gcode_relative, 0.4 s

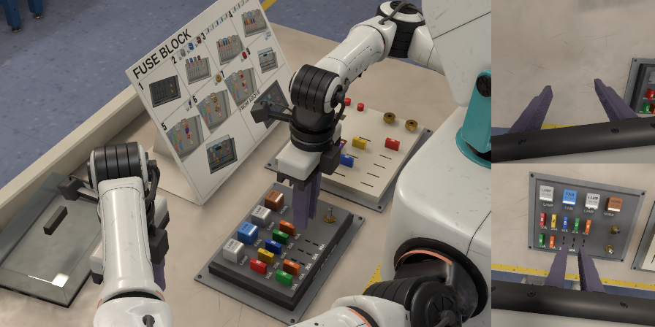R 335 12 102, 0 1 -100, 13 -99 -1, 20. L 391 334 146, 0 -1 -100, 32 -95 1, 80. Base. Camera -100 726 953, 46 -59 -66, -79 -62 0

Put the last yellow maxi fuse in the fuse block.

T1 G91 G1 X21.1 Y-89.4 Z0.5
